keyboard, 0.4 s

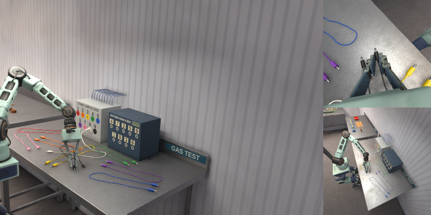R -413 710 1449, 22 86 -45, -90 0 -44, 12. Base. Camera 741, 2 24 97, 100 -8 0

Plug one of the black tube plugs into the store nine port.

> a6 r41 w64 q15 x12
